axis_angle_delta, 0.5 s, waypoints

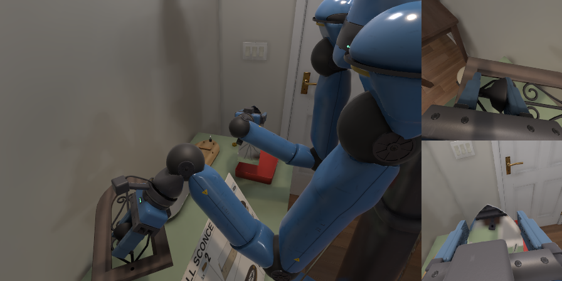R 309 -400 288, -14 -96 -23, -99 14 0, 89. L 519 309 316, 57 42 -71, 55 -83 -5, 39. Base. Camera 240 587 766, 22 -82 -53, -97 -23 -4

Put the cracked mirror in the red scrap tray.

right position: -2.8 -0.3 -1.2; rotation: 0.14 -0.02 -0.99 1.7; gripper: 7.9
left position: 0.0 0.0 0.1; rotation: -0.21 0.14 -0.97 0.6; gripper: 3.0
base: 0.0 0.0 0.0
